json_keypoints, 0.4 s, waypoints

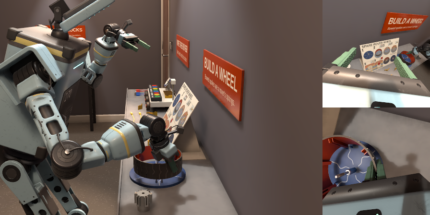R 531 -238 64, 35 26 -90, 57 -82 -1, 6. L 382 400 444, 80 -43 -42, -48 -88 0, 110. Camera 496 -1443 630, -1 96 -27, 100 1 0
{"right": {"points": [488.5, -268.5, 171.6, 523.6, -227.0, 63.8, 538.7, -248.7, 63.6]}, "left": {"points": [286.5, 452.1, 494.1, 351.4, 343.0, 443.8, 413.3, 457.3, 443.8]}}

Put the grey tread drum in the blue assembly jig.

{"right": {"points": [488.6, -269.4, 162.7, 524.7, -229.4, 55.0, 536.2, -245.8, 54.6]}, "left": {"points": [286.3, 452.2, 494.1, 351.1, 343.2, 443.9, 413.1, 457.4, 443.9]}}
